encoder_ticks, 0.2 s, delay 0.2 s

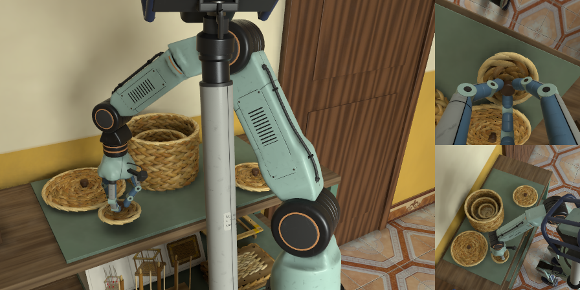R joints -41 18 104 -9 50 -44, 341 304 75, 0 0 -100, 0 100 0, 17, tips 0 -15 146, 14 8 145, -15 8 146. Torso joints 198. Base. Camera -634 481 717, 82 -38 -43, -40 -91 4
1582,2253,3236,1946,2619,1551,17,0,-15,146,14,8,145,-15,8,146,198,0,0,2048

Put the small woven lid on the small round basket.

1632,2201,3132,1969,2769,1472,2,0,5,134,-11,-7,128,11,-6,127,198,0,0,2048
